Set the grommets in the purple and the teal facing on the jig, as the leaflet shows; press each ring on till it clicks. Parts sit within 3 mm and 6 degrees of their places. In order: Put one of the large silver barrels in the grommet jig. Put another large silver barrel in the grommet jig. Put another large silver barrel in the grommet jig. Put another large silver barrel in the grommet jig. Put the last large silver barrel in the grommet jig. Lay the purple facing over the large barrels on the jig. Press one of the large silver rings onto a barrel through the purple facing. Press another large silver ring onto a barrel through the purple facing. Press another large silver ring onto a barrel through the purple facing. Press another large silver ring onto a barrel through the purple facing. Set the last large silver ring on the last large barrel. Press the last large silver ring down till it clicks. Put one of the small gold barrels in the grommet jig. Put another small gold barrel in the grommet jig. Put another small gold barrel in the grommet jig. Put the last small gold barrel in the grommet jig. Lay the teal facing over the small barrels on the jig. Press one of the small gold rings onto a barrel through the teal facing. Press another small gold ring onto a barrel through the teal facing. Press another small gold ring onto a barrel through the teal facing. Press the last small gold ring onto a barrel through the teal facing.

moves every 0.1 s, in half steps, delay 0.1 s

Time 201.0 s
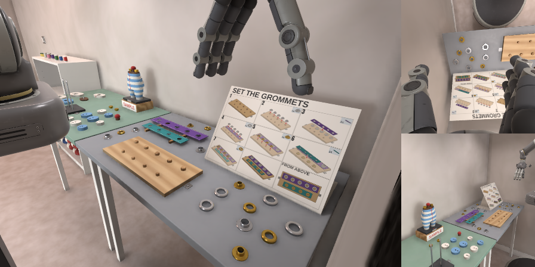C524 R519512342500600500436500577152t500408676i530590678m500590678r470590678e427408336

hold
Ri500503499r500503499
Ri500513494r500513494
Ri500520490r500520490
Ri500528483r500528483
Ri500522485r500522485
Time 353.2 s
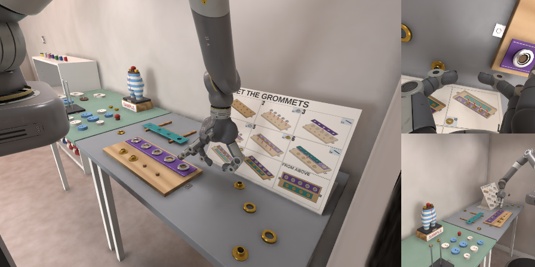C524 R517595397499600500415499552036t500469658i530623658m500528660r470613666e484450343

R566518474499488497500e518538481
R541522485501492498500e513528494
R518520492500496500500e509518501
R505512499e505508503
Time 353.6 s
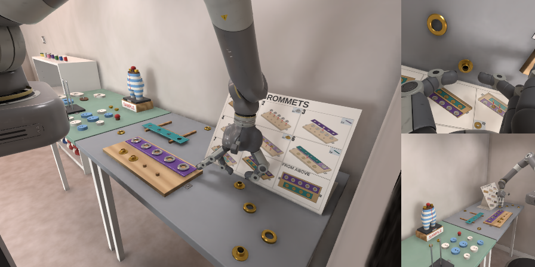C524 R532599390499600500410499544036t500469658i530623658m500528660r470613666e489459338

Re501500503
R500500500499500497500
hold
hold
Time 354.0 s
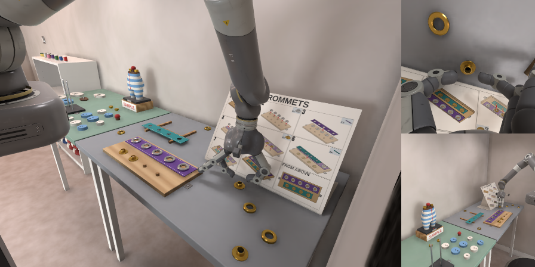C524 R532600390500600500410500544036t500469658i530623658m500528660r470613666e489459338

R498508499
R498518499
R499526502
R499530502
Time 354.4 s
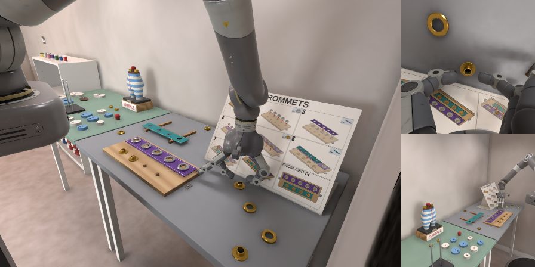C524 R532603390500600500410500544036t500469658i530623658m500528660r470613666e490461339

R499524502
R500516500
Rr500508494
Rr500508493
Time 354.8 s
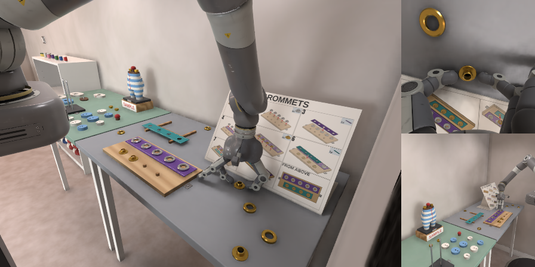C524 R532607390500600500410499544036t500469658i530623658m500528660r470615665e491464339

Rr500508493
Rr500507493
Rt500504500m500496500r500508493
Rt500505500m500495500r500505495
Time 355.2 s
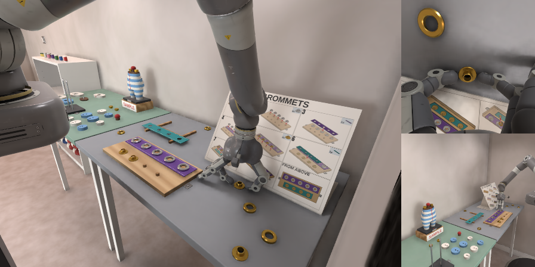C524 R532608390500600500410500544036t500469658i530623658m500528660r470620661e491464339

hold
Rt500504500m500495500r500501499
Rt500498500m500499500
Rt500500499i500499501m500497499r500496503
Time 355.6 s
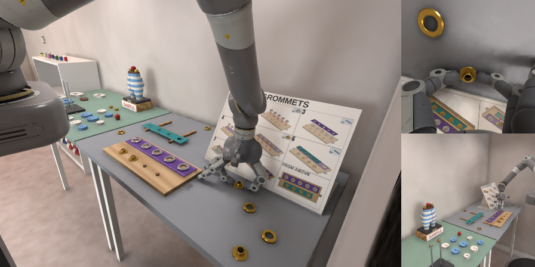C524 R532607390500600500410500544028t500473658i530623658m500524660r470625656e491464340

Ri500497503r500493506
R500496500t500502499i500496504m500497499r500493506
R500490500i500495504r500493505
R500482500r500492506
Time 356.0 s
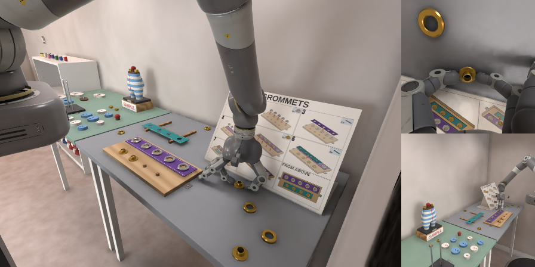C524 R532607390500600500410500544028t500472658i530619662m500523660r470618663e491463340

R499472502
R489456503500502500500i500501499m500497499r500496503
R471446506501504503500
R441460514501508503500e477456496
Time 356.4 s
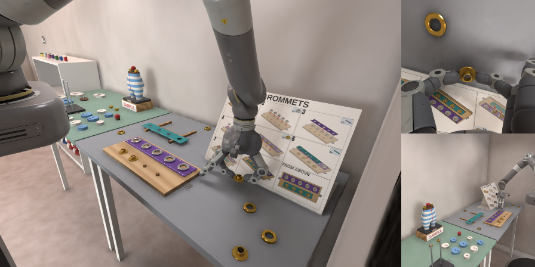C524 R529598391500600500411500545028t500472658i530613667m500523660r470612667e487456339

R416482521499510502500e479460509
R403494525499510502500e480462523
R399498527501510503500
R397500526501510503500
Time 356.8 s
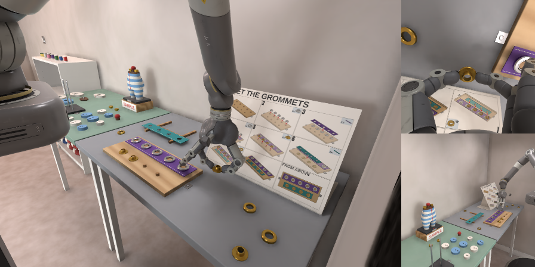C524 R508595396499600500415499552028t500472658i530613667m500523660r470611667e482447343

R398500524501510503500
R398500524501512503500
R399500527502512501500
R399500527502510501500
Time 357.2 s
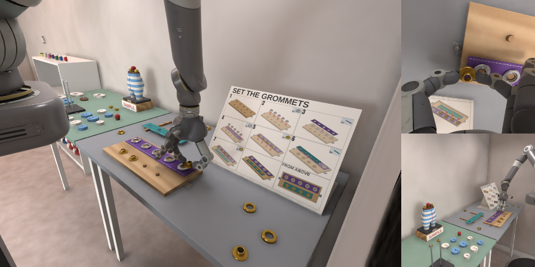C524 R489595401499600501419498559028t500472658i530613667m500523660r470611667e479441351

R397500526501510503500e476480553
R398500524501510503500
R401502523502510504500
R411506522501510503500
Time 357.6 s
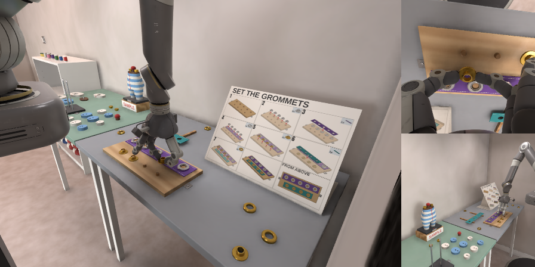C524 R466595407498600502424497565028t500472658i530613667m500523660r470611667e472436365

R424510519501508503500
R452514511501506503500
R474514506
R490510501
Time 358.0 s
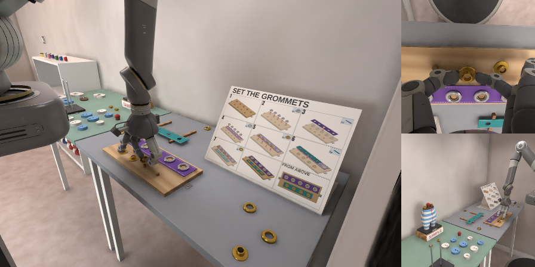C524 R452598410497600502428496569028t500472658i530613667m500523660r470611667e467435378

hold
hold
hold
R502508501
R501514503
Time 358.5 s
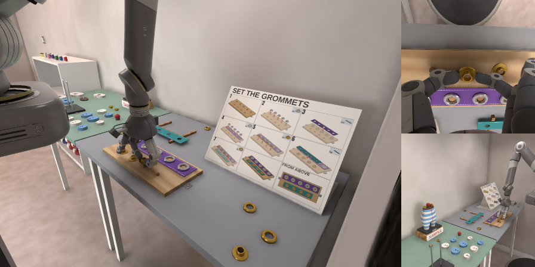C524 R451598410497600503428496569028t500472658i530613667m500523660r470611667e468436379

R501518503500502500500i500505496r500501499
R500518500t500501500
R499516497r500502498
R501512498i500505496r500502499
